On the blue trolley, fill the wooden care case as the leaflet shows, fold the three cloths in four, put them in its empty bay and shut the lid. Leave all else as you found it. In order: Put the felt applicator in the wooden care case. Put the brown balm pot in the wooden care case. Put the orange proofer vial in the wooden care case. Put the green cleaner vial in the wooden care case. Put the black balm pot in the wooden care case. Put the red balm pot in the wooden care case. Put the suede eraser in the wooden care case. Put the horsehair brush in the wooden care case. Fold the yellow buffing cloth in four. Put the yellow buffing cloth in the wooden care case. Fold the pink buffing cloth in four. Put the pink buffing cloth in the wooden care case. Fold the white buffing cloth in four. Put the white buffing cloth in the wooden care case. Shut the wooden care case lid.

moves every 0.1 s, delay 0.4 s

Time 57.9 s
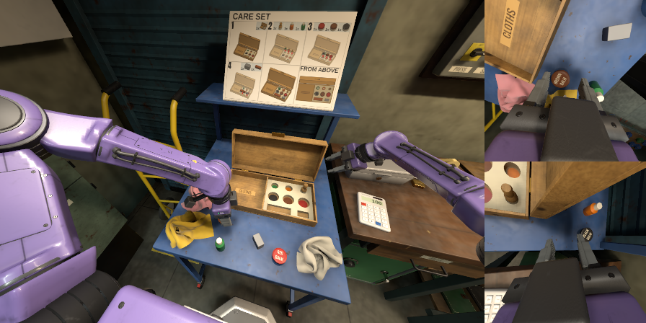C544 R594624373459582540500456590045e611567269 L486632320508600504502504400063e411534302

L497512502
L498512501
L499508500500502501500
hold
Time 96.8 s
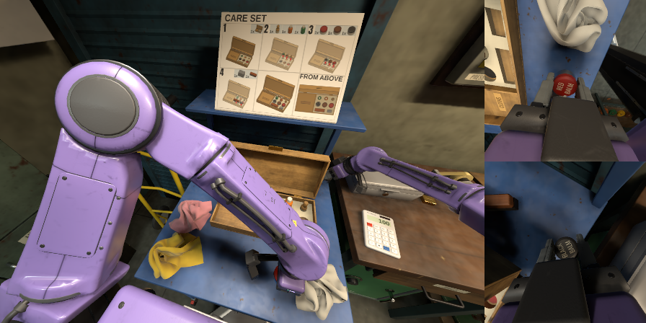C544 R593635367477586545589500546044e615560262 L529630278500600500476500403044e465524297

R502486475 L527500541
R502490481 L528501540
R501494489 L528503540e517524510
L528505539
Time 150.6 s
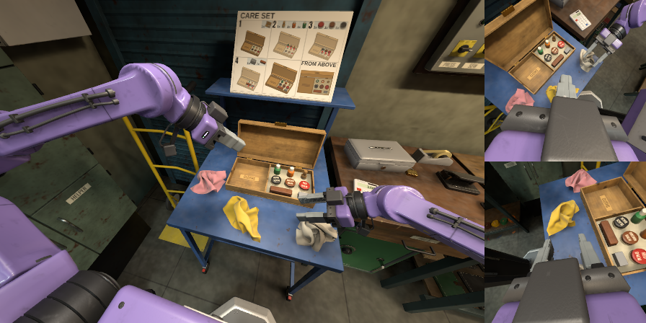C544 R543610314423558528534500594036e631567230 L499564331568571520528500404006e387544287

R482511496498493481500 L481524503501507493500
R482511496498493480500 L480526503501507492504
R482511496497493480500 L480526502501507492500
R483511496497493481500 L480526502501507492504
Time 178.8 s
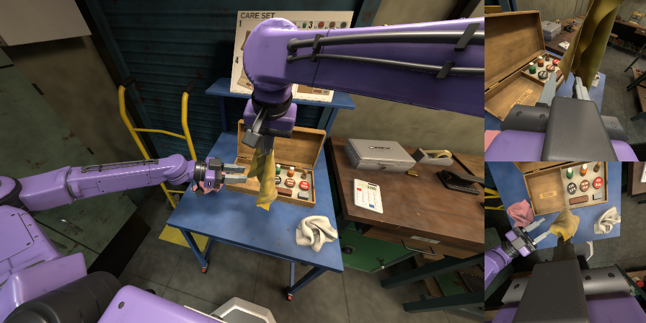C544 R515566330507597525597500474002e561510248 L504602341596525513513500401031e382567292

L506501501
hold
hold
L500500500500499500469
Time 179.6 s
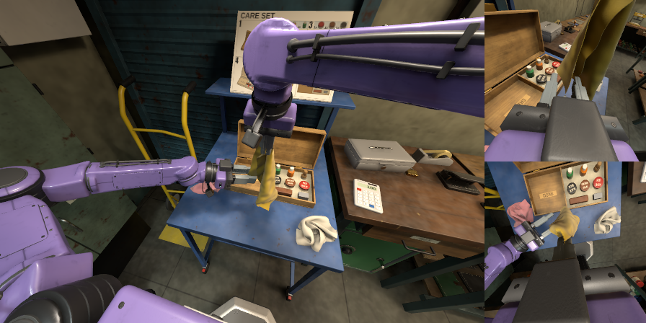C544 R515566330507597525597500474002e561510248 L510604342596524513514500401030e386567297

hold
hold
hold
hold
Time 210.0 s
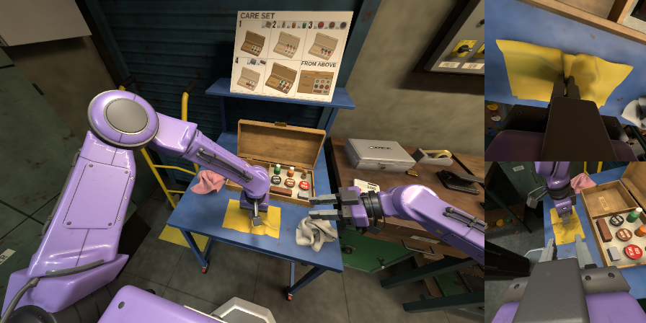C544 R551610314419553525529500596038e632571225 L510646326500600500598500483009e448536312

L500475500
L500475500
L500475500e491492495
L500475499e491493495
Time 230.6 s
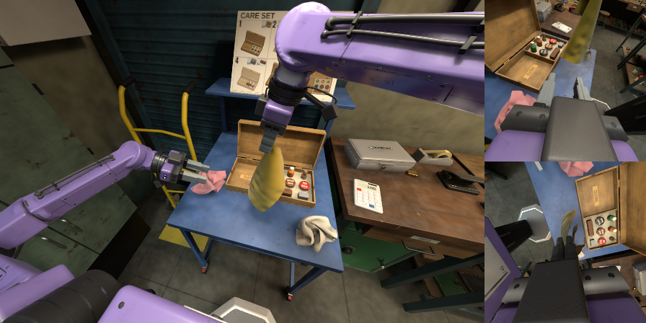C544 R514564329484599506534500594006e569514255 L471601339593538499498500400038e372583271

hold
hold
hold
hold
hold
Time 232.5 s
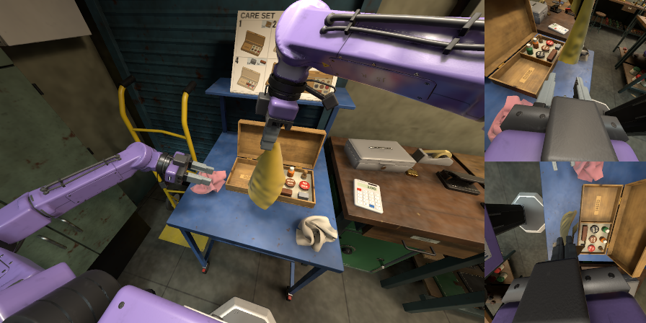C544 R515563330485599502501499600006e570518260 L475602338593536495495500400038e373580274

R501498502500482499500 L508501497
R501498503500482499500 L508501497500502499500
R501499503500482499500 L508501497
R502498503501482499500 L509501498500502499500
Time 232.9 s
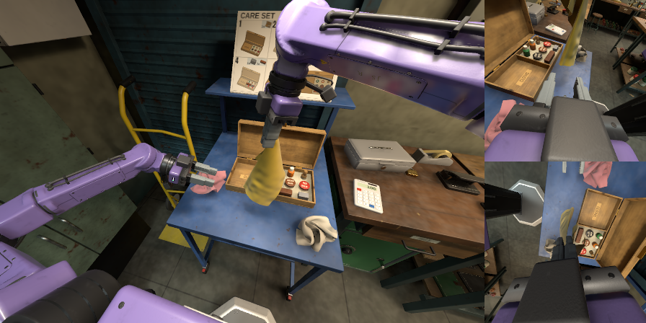C544 R515562331486599499480498598006e569520263 L478603337594535493493500400038e374578276

R502498503501482499500 L508501498500502499500
R502498503501482499500 L508502497500502499500
R502498503501483499500 L508501497500502499500
R502498503501483499500 L508501497
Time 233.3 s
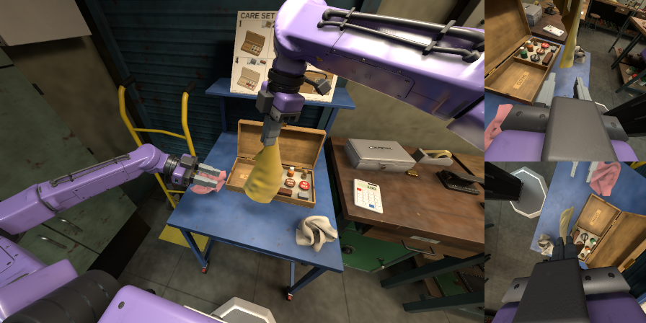C544 R516562332487599497459498591005e569522266 L480603336594534491491500400038e374575278

R501498503501482499500 L508501497500502499500
R501498503501482498500 L508502497500502499500
R501498503500482498500 L508502497500502499500
R502498503500482499500 L508501498500502499500
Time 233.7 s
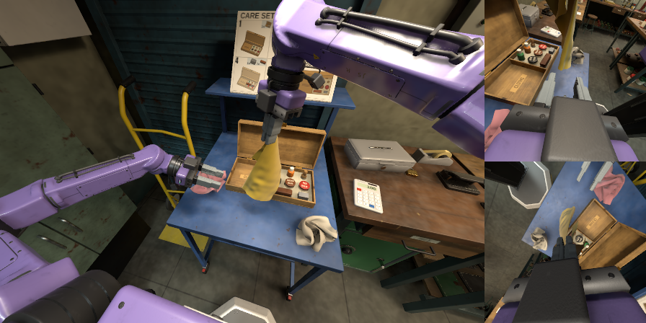C544 R516561333489599495441497581002e568524268 L483603336594533489488500401038e376573281

R502498503500482499500 L508501498
R502499503501482499500 L509501498500502499500
R502498503501482499500 L509501497
R502498503501482499500e497508507 L508501497500502499500
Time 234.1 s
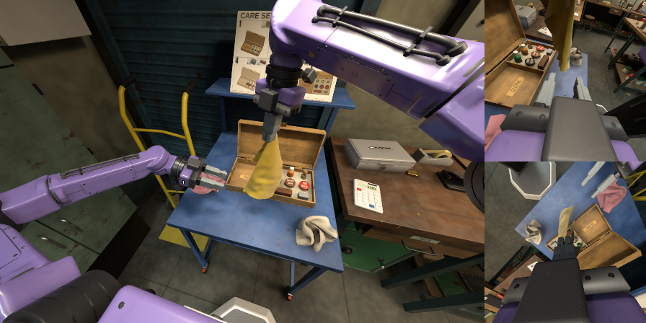C544 R517560334492600494426498567002e566526270 L486604335594532487486500401038e377571283

R502498503501482499500 L508502497
R502498503501482499500 L508502498500502499500
R502498503501484499500 L508501498
R501498503500485499500 L506501498500502499500
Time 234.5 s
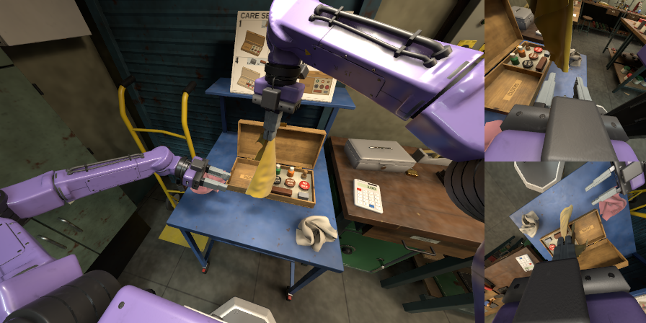C544 R517560335495600493413499550002e564528272 L489604334594531485484500401038e378569286

R501499502500489499500 L505500498
R500499501500492499500
hold
L501500499
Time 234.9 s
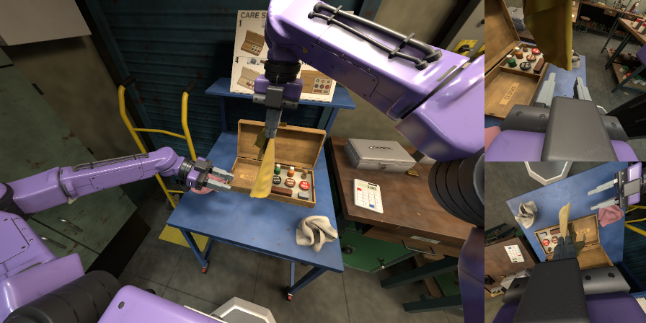C544 R518559336497600493405499531002e563530273 L491605333594530483482500402038e380567288

R500500500
hold
hold
hold
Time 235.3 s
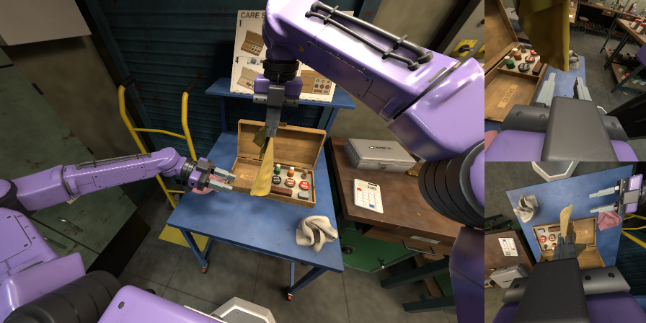C544 R518559337499600493403500523002e562530274 L492605333594529482481500402038e380567289

hold
hold
hold
hold
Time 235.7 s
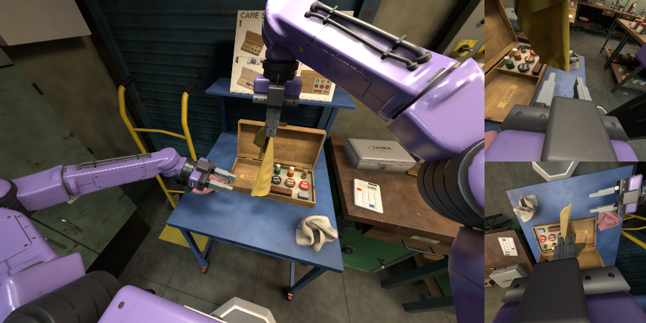C544 R518559337499600493403500523002e562530274 L492605333594529482481500402038e380567289

hold
hold
hold
hold
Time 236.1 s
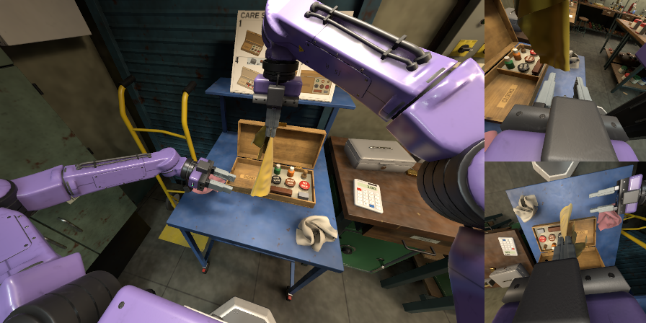C544 R518559337499600493403500523002e562530274 L492605333594529482481500402038e380567289

hold
L500495502500499501500
L501490503500497501500
L501482505500495503500
L502477506500493504500
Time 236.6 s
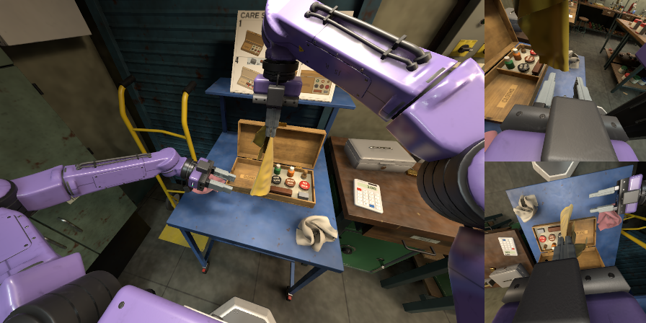C544 R518559337499600493403500523002e562530274 L492605333594529482481500402038e380567289

L502472507500492505500
L502471508500492505497
L502471509500492505500
L502471509500492505500
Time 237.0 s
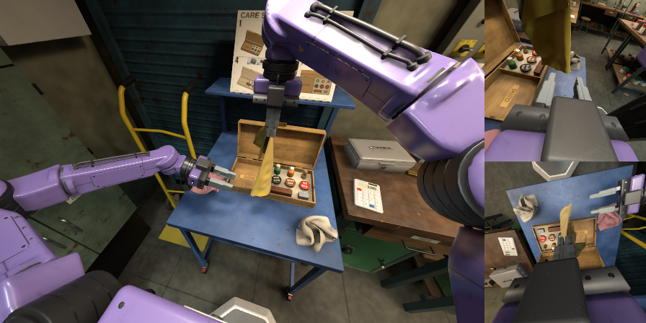C544 R518559337499600493403500523002e562530274 L493601334594531485485500401038e379566287

L502471509500491505500
L502471508500491505500
L502471508501491505500
L503471508501492505500
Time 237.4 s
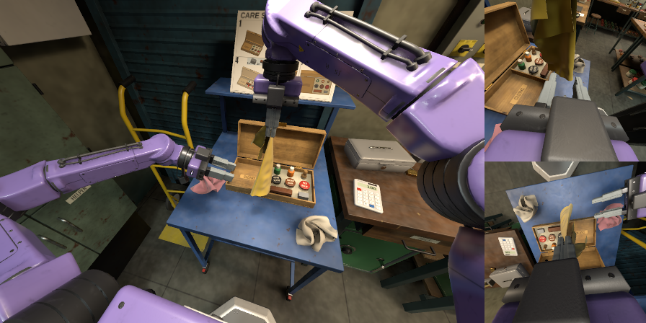C544 R518559337499600493403500523002e562530274 L493592337593537494494499400035e379563285

L504473509500492505500e505486502
L506475509500491506500e506484503
L508478510499490506500e508483505
L510481511499489507500e511479506
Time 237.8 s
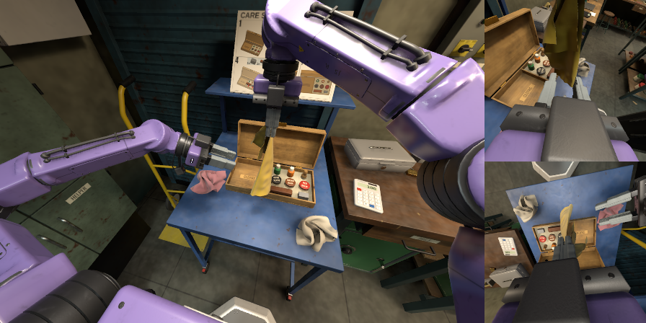C544 R518559337499600493403500523002e562530274 L494582340590543504504499400035e379559284

L513483512499489507500
L514486511499489507500
L513488510499491506500e516475505
L510491508499493505500e513482505
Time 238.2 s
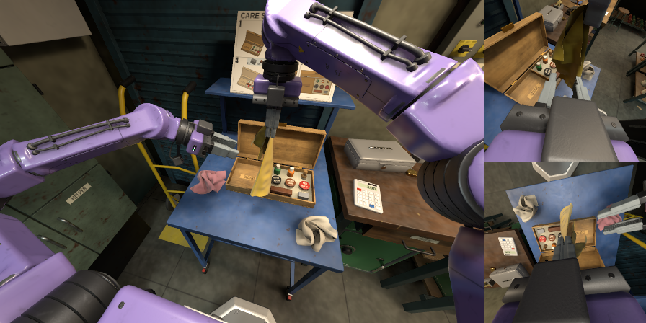C544 R518559337499600493403500523002e562530274 L496574343586549513515500401035e382553286

Le508491504
L503498502500497501500
hold
hold
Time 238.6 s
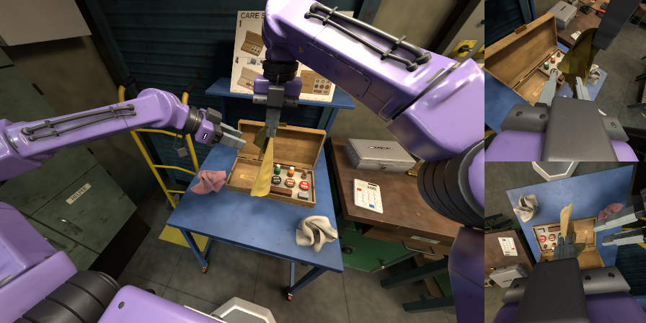C544 R518559337499600493403500523002e562530274 L500569346580556522526500404035e387544288

hold
hold
hold
hold
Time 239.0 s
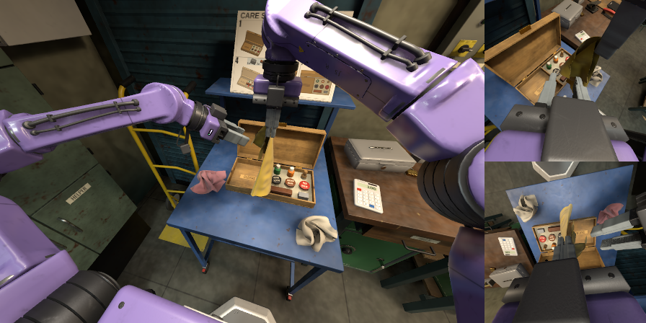C544 R518559337499600493403500523002e562530274 L501568347578557524530500404035e388543288

hold
hold
hold
hold
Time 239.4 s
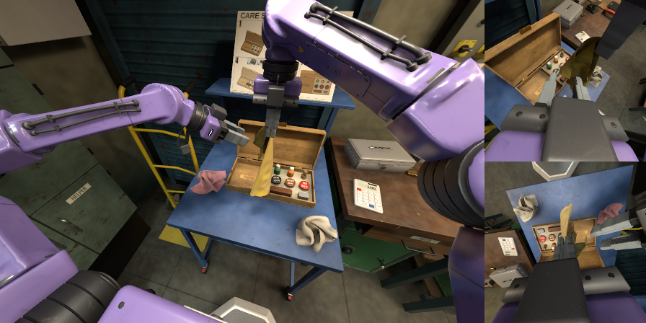C544 R518559337499600493403500523002e562530274 L501569347578557524530500404035e388543288

hold
R500500500500501500500 L500500500500501500500
R500500499500503500500 L501500500500501499500
R499500499500506500500 L502500500500502498500
R499500499500509500500 L502500500501502497500
R498499498500513500500 L503500501501503495500
R498499498500515500500 L503500501501504494500
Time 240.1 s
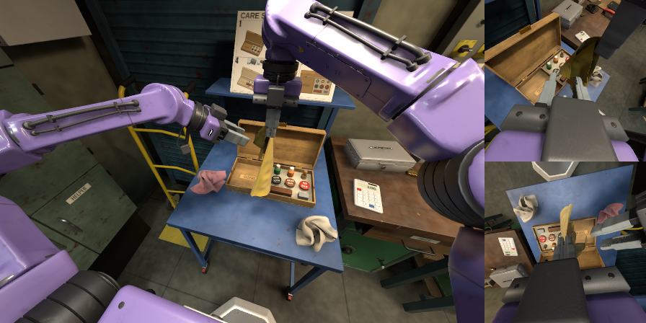C544 R518559337499600493403500524002e562530274 L501569347579557524529500404035e388543288

R498500498500516500500 L504500500501504494500
R498500498500516500500 L504501500501504494500
R498500498500516500500 L505501500501504494500
R498500497500516500500 L505501500501504494497
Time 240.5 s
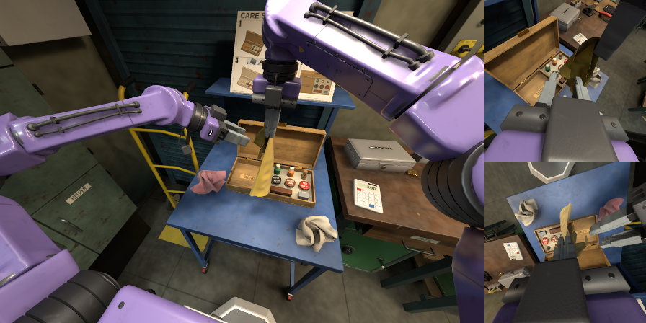C544 R517559337498600493407500536002e562529273 L502569348582553522526500403035e388545289

R497500497500516500500 L504500500501505494500
R497500498500517500500 L504500500501504494500
R497499498500517500500 L504500500501504494500
R498500498500516500500 L504500500501504494500
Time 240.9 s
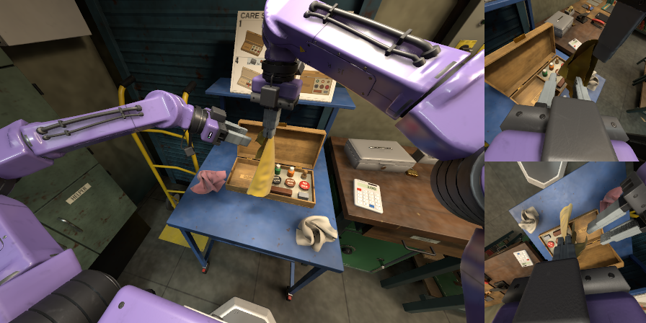C544 R517559336497600494415500553002e562527271 L504569348586547518521499402032e387549291

R498500498500516500500 L504501500501504494500
R498500498500516500500e503497497 L504500501501504494500
R498500498500517500500 L503500501501504494500
R498499498500516500500 L503500501501504494500
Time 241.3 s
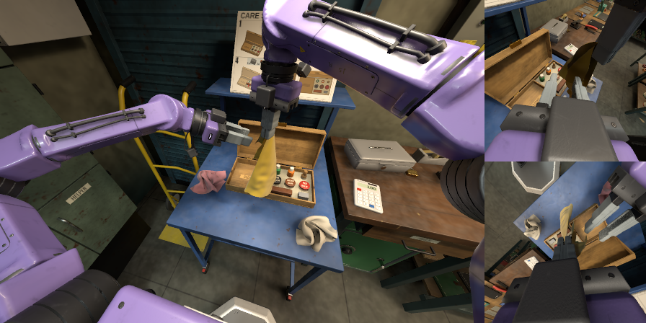C544 R516559335496600495427500569002e562526270 L505569348590541514516499401032e387552292

R498500498500516500500 L503501500501504494500
R497500498500516500500 L504501500501504494500
R497500498500515500500 L504500500501504495500
R498500498500513500500 L503500500501504495500
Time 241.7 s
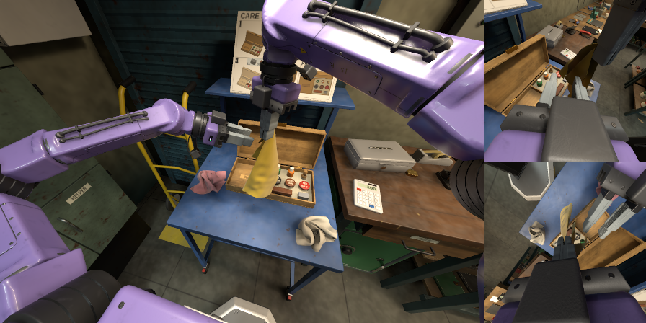C544 R515559335495600496442500581002e563524269 L506569348593534510511499401032e387556294

R499500499500510500500 L502500500
R500499499500507500500 L502500500501502497500
hold
R500500499
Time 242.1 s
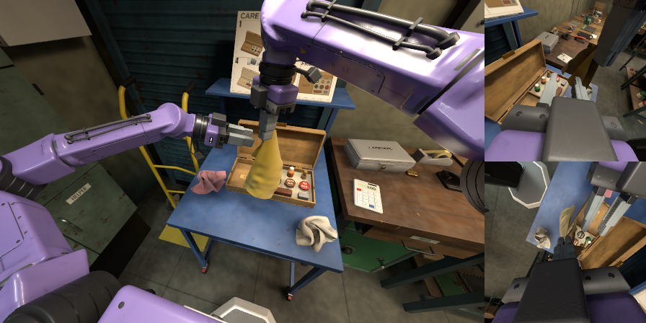C544 R514559334494600497457500590002e562523267 L507570348596528506507500400032e387558295

L500500500500500500500
hold
hold
hold
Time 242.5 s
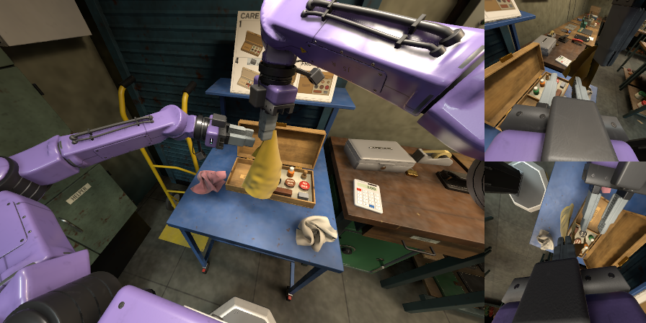C544 R514559334494600497462500593002e562522267 L508570348597526505505500400032e387559296

hold
hold
hold
hold
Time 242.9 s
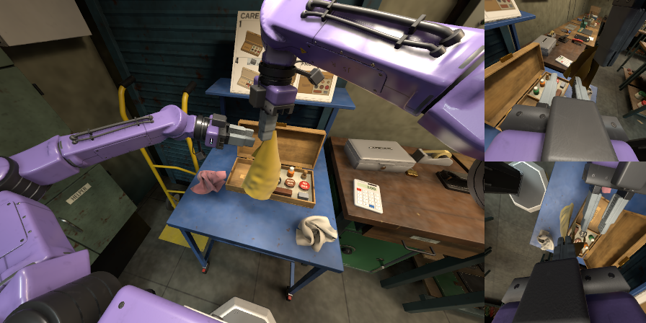C544 R514559334494600497462500593002e562522267 L508570348596526505505500400032e387559296

hold
hold
hold
hold
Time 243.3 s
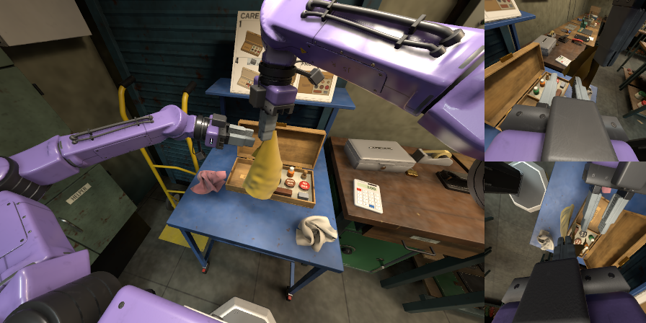C544 R514559334494600497462500593002e562522267 L508570348596526505505500400032e387559296

hold
hold
hold
hold
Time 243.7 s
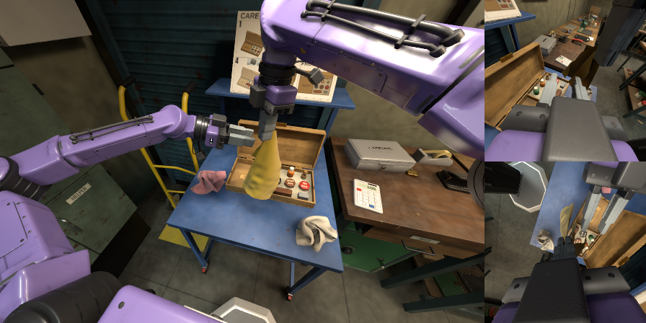C544 R514559334494600497462500593002e562522267 L508570348596526505505500400032e387559296

hold
hold
hold
hold
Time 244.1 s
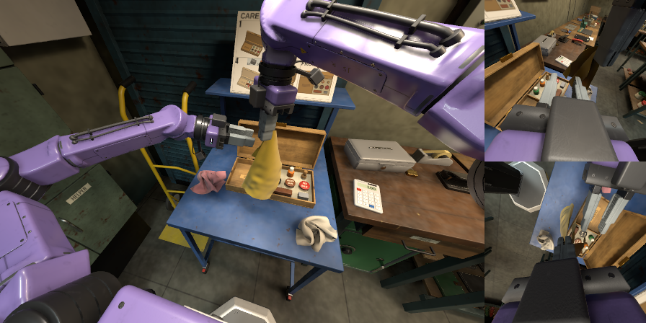C544 R514559334494600497462500593002e562522267 L508570348596526505505500400032e387559296

L504501499500499500500
L508502500500498500500
L514505500500497500500
L518506501500496500500
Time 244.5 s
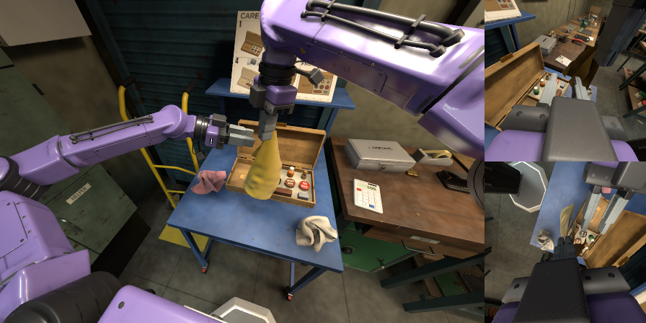C544 R514559334494600497462500593002e562522267 L508570348596526505505500400032e387559296

L520507501
L521507501500497500500
L520506501
L519505502500499500497
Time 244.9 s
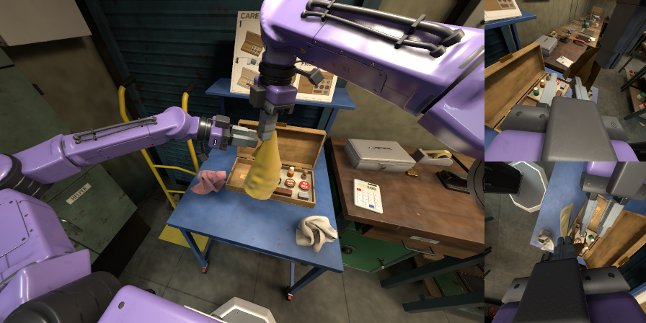C544 R514559334494600497462500593002e562522267 L512571348596526508508500400032e389558297

L515504502
L511503501
L507502500
hold
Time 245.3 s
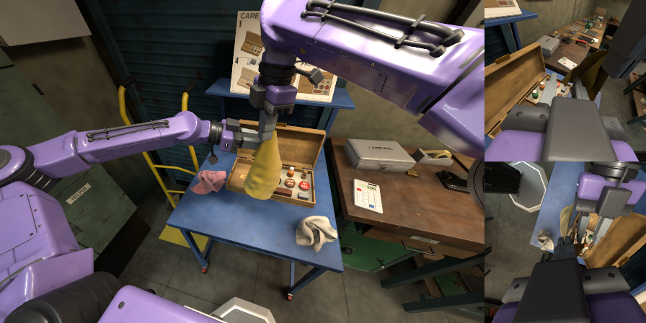C544 R514559334494600497462500593002e562522267 L518573349596526510510500401029e393556301

hold
L500500500500500500471
hold
hold
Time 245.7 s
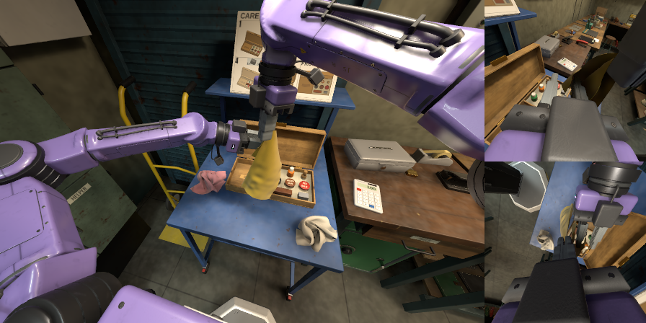C544 R514559334494600497462500593002e562522267 L521574349596526510510500401029e395556303

hold
hold
hold
hold
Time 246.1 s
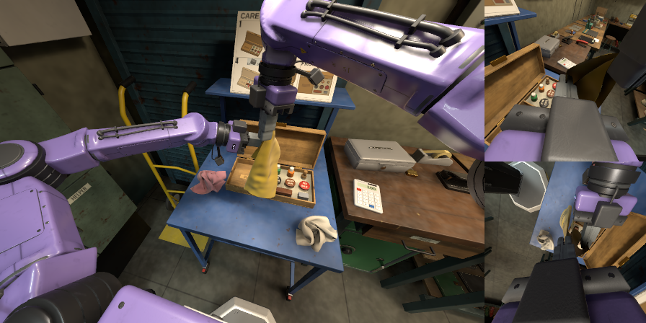C544 R514559334494600497462500593002e562522267 L521574349596526510510500401002e395556303

hold
hold
hold
hold
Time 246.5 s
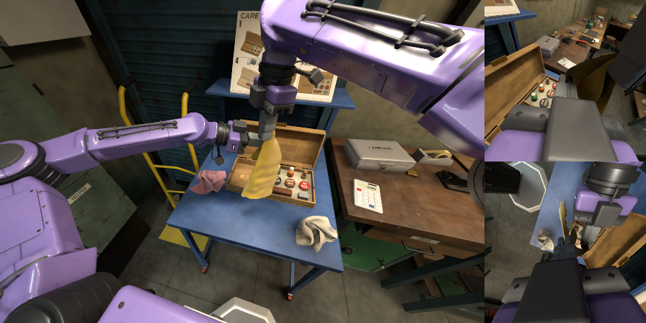C544 R514559334494600497462500593002e562522267 L521574349596526510510500401002e395556303

hold
hold
hold
hold
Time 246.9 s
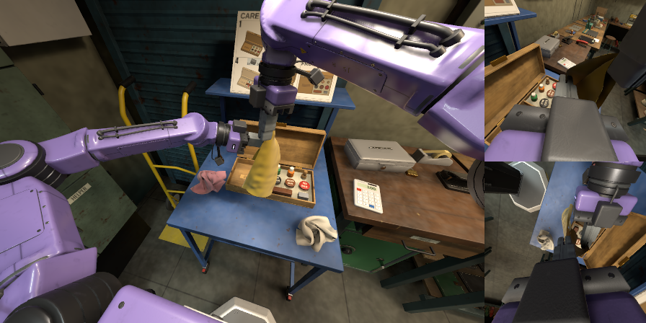C544 R514559334494600497462500593002e562522267 L521574349596526510510500401002e395556303

hold
hold
hold
hold
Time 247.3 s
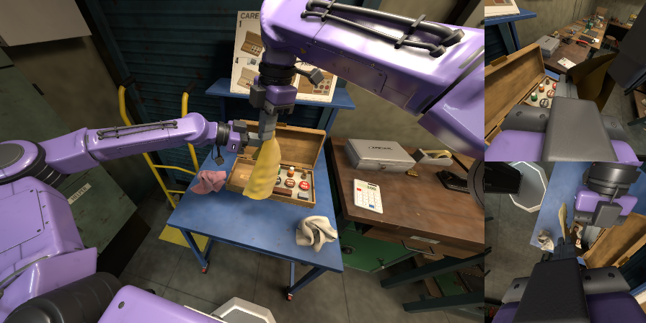C544 R514559334494600497462500593002e562522267 L521574349596526510510500401002e395556303

hold
hold
hold
hold
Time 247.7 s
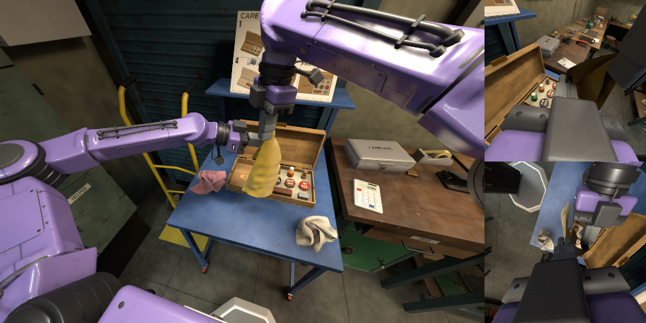C544 R514559334494600497462500593002e562522267 L521574349596526510510500401002e395556303

hold
hold
hold
hold
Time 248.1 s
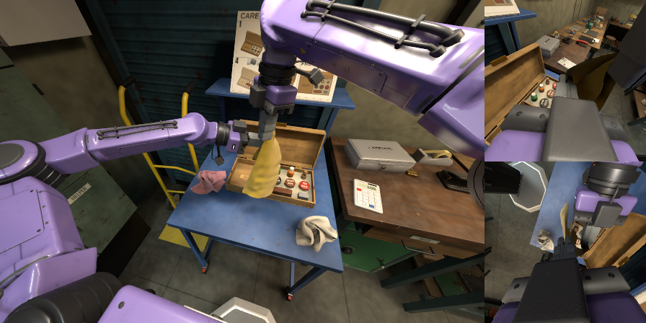C544 R514559334494600497462500593002e562522267 L521574349596526510510500401002e395556303

hold
hold
hold
R501500500500501501500 L499498499500500501500
R503500499500503502500 L497497498500501502500
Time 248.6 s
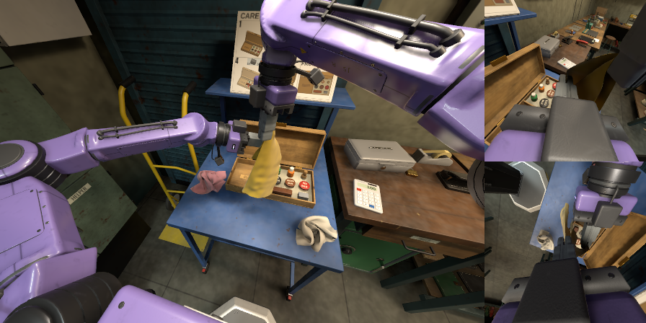C544 R514559334494600497462500593002e562522267 L521574349596526510510500401002e395556303

R506501499500505503500 L495494497500502504500
R508501498499507504500 L492493496500503507500
R511502498499508506500 L490490495500504509500
R513503497498509507500 L487488494500504511500
R514503497498510508500 L486487493500505511500
R514503497498511508500 L486486493499505512500
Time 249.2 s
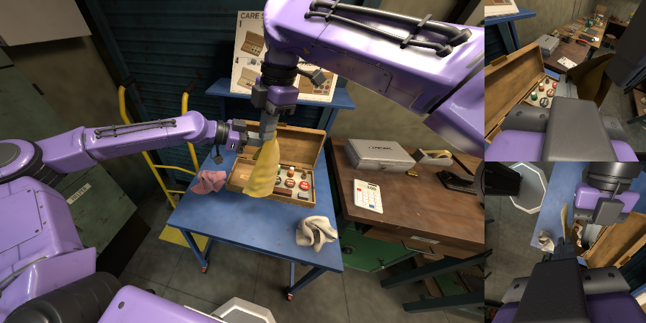C544 R515560334491600497466500594002e565522266 L520573348595528509509500400002e395553302

R514503497498511508500 L486486493499505512500
R515503498499511508534 L485486493499505512500
R515504497499511508500 L486487493500505512500
R515504497499511509500 L487487493500505512500
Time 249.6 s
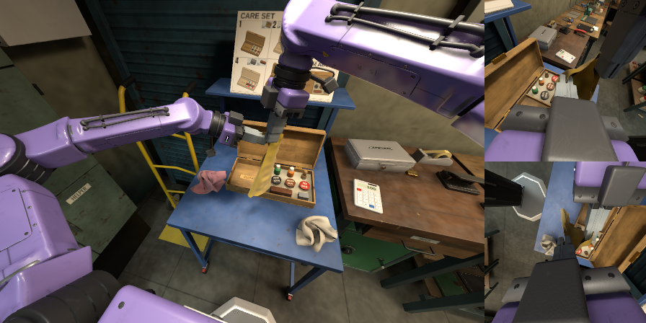C544 R519561333483598497476499597002e572521263 L516569346592540504504501400002e395548299

R515506495498510510500 L489489493500505512500
R515509494499509511500 L492491493500504512500
R515512492499509512500 L495493494500503512500
R515513491500508513500 L498495494501502512500
